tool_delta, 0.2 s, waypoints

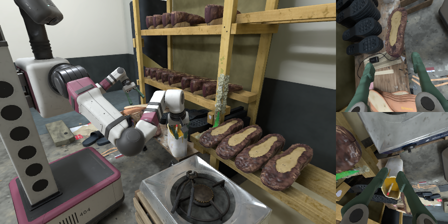R 52 427 719, 13 95 28, -99 12 4, 22. L -227 419 1198, 51 80 -32, -74 23 -63, 90. Camera 558, -1 40 92, 100 2 0

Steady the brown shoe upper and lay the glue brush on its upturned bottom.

R447514511499504502500 L495500524496499504500
